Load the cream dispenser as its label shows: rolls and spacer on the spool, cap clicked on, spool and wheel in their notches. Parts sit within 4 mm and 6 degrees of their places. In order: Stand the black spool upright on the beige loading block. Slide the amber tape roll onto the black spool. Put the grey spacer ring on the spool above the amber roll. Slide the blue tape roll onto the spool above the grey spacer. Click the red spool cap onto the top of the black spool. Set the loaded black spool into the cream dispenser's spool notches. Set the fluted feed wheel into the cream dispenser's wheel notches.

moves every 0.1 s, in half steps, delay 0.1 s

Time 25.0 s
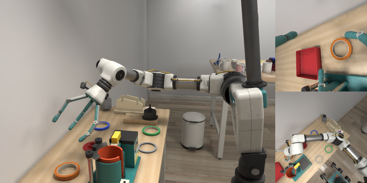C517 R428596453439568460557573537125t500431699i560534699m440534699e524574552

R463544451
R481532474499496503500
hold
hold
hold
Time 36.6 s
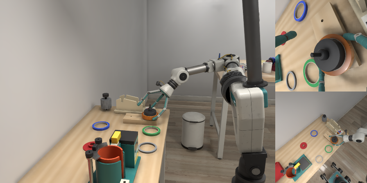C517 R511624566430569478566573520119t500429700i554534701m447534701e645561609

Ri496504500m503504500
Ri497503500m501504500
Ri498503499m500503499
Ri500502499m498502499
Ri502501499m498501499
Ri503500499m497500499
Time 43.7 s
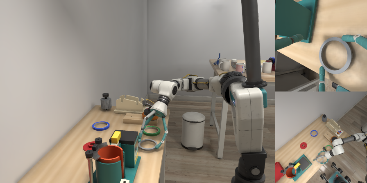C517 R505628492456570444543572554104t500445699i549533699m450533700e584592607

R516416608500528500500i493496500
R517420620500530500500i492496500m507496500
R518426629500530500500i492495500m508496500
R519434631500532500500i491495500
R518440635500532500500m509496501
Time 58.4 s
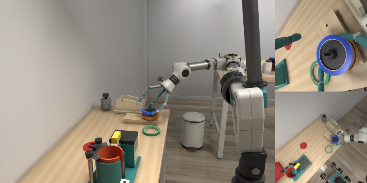C517 R511617566428567484565574516108t500441700i553530700m447530700e646560608

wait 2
R501500496i479497499
R501500496m521498499
Rt500494500i484501500m515502500
Rt500488500i490504501m509505501
Ri492506501m507507501
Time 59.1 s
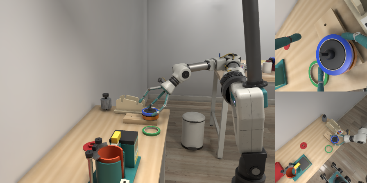C517 R511618567428567484565574516108t500440700i553529700m448529700e646560608

Ri493506501m506507501
Ri495506501m504507501
Ri496505500m503506500
Ri498505500m502505500
Ri500504500m500503500
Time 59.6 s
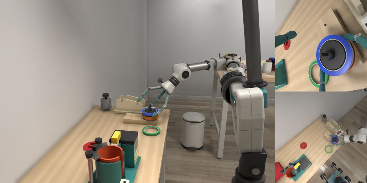C517 R511618566428567484565574516121t500429700i554535701m446536701e646560608

Ri501503500m499502500
Ri502501499m498501499
Ri504499499m497500499
Ri506498499m494498499
Ri505498500m495497500
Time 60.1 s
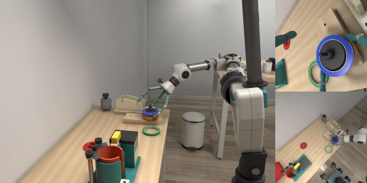C517 R511618566428567484565574516126t500429700i557538700m443539700e646560608

Ri504498500m496498500
R503494497m498499500
R513478500
R523458499t500502500i498499500m502498500
R521432493502500493500t500508500i493496500m507496500
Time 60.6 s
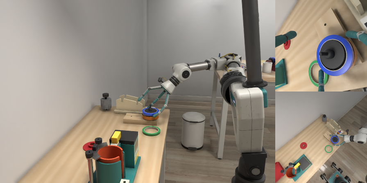C517 R512617567428567484565574516130t500429700i562535700m438536700e647560608

R508416479502500487500t500512500i490495500m510494500
R476416457504500480500t500512500i490494500m510494500
R446428437505500475500t500512500i490494500m510494500
R423442422505500471500t500512500i490494500m510494500e263590546
R406456415507500470500t500512500i490494500m510494500e232574521
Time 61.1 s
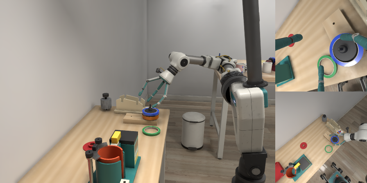C517 R509603560436575485573566517097t500446700i548528700m452528700e637564612

R396466405509500470500t500512500i490494500m510494500e226546491
R392478398509500470500t500512500i490494500m510494500e237514458
R389488395509502470500t500512500i490494500m511494500
R387496397509502470500t500505500i495498500m505498500
R387502397508500472500t500504500i495498500m505497500
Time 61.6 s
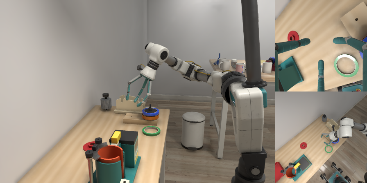C517 R489599542453588489585548520060t500465700i533519700m468519700e583574609

R386508400508500472500t500503499i496498499m504498499
R386514400508500472500t500501500i499499500m501499500
R387520402508500472500i499499500m501499500
R389526401506500473500
R390534405507500475500i499499500
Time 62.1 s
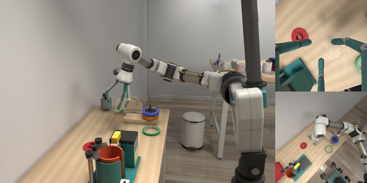C517 R467602523473596493593528522055t500467700i530517700m471517699e547570587

R391542409507500475500
R394552410507500475500
R402564418507500475500
R416572428505500477500
R439574448505502482500
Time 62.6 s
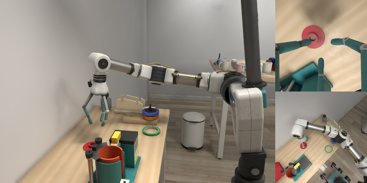C517 R447613505493600498597508523054t500467700i529516700m471516699e526566556

R461568468505502488500
R481548485
hold
R499510498500500500500
hold
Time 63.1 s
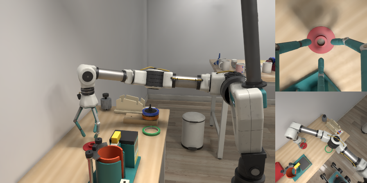C517 R441624500500600500597500523054t500467700i529516700m471516699e520567539

hold
hold
R503518495
R503538495
R503556495
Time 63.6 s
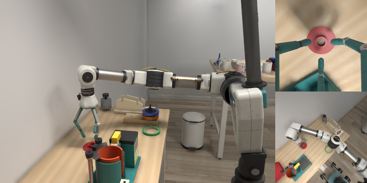C517 R441625499500600500597500523054t500467700i529516700m471516699e520567539

R501558497
R503554497
R502544499501500502500
R503530497
hold
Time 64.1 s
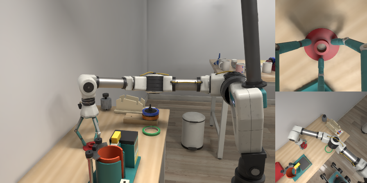C517 R441637499500600500597500523054t500467700i529516700m471516699e520573540

hold
R501500497
Rt500503500i497499500m502499500
Rt500509500i492496500m507496500
Rt500512500i489494500m510494500
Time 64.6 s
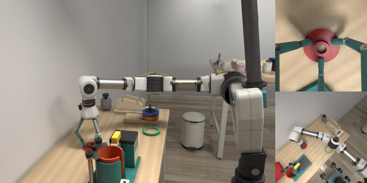C517 R441637499500600500597500523052t500468700i529516699m472516699e520574540

Rt500501500i494497500m505497500
Rt500509497i488493497m512493497
Rt500521492i474485490m525486490
Rt500533488i462478482m538479482
Ri462478482m538479482
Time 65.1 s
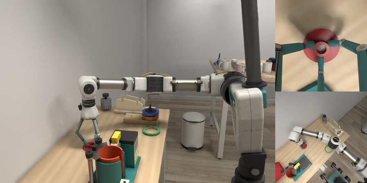C517 R441638499500600500597500523034t500478698i521512699m479511699e520574540

Ri462478482
Rt500528490m538478482
hold
hold
hold
R504500499
hold
R504500501i461479482m538479482
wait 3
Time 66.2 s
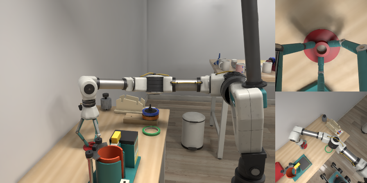C517 R441638499500600500597500523033t500479698i520512699m480511699e520575540

R501500497
hold
R501490497
R504474499
R513452506
R530432522500502500500i461479482m539480482
R551422541
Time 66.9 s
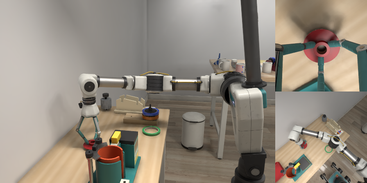C517 R442634500500600500597500523033t500479698i520512699m479511699e521573541

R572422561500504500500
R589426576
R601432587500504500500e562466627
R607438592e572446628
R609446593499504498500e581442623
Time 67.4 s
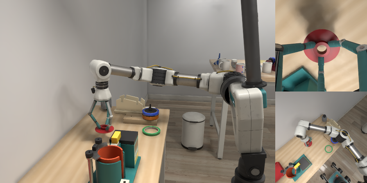C517 R457619514499600500598501521033t500479698i520512699m480512699e528569561

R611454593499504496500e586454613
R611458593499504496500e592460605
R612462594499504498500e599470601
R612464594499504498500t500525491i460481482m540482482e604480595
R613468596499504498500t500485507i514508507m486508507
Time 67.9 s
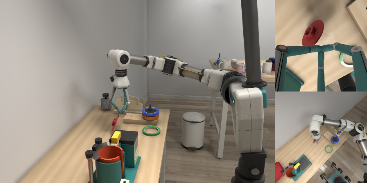C517 R478610534499600500598501518000t500495693i504502693m496502692e546559585

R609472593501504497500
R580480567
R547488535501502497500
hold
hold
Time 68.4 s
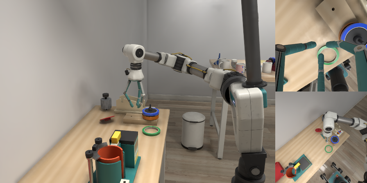C517 R495606549499600500599501516027t500480700i517510699m483510699e564558599

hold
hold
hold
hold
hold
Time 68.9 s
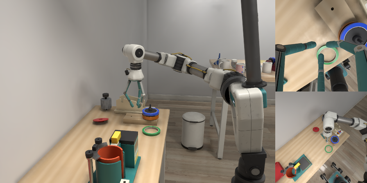C517 R495606549500600500599500516027t500480700i517510699m483510699e564558599

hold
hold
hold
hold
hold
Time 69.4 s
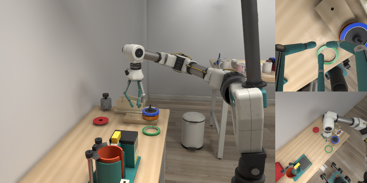C517 R495606549500600500599500516027t500480700i517510699m483510699e564558599

hold
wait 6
R497498497505506509500t500498500i502501500m498501500
R492500496509514516500t500492500i507504500m494504500
R482502495515526527500t500487500i511506500m489507500
R471504495519534534500t500484500i514508500m486508500
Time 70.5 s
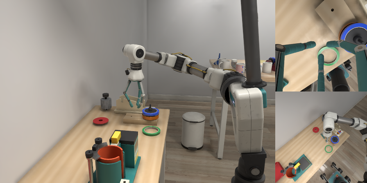C517 R494607549497600502599503513033t500477700i519511699m481511699e564558600

R458506494523538539500t500483500i515509500m485509500
R449508493524540543500t500483500i516509500m484509500
R444510495526542542500t500483500i516509500m484509500
R442512495526542542500t500483500i516509500m484509500
R440514496526542542500t500484500i514508500m486508500
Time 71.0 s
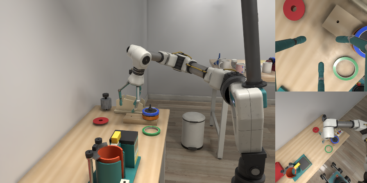C517 R484608550474594520595528490086t500450700i543524700m458525700e563556598

R438516497525542545500
R437516499525542545500
R437518499525542545500
R435518500527542544500
R433522500527542544500e431496434
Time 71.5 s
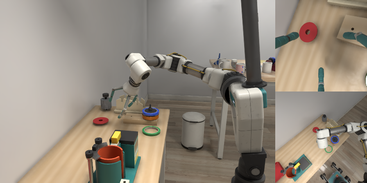C517 R471611551458578546576558471117t500434700i556532700m444532700e552556591

R434524502527542544500e430482424
R432524505526542542500e427472410
R431526507526540542500e425476398
R432528511526540542500e427482389
R434532517526540542500e430496386
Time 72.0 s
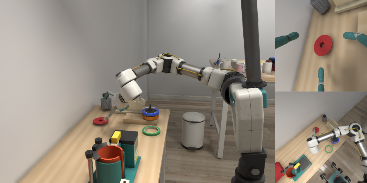C517 R456615554456555571546582465117t500434700i556532700m444532700e537553574

R440534521523538541500e436506384
R451534524519532534500e449512401
R465530522515524527500e462516420
R480518517509514516500e478512450
R492508509505506509500e488512476
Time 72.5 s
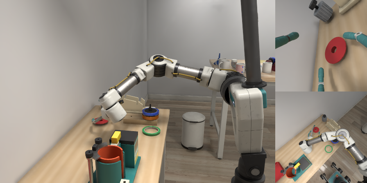C517 R445620559465532588515595471117t500434700i556532700m444532700e526553552

R499500503
hold
hold
R495510512
R491522526
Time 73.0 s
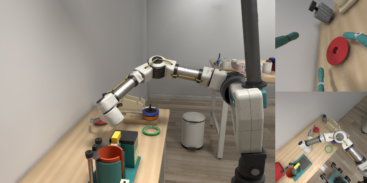C517 R444622561466529589510596473117t500434700i556532700m444532700e524553549

R487532538
R487534538
R489530533
R491524526t500501500i498499500m502499500
R495518516t500504500i496498500m504498500
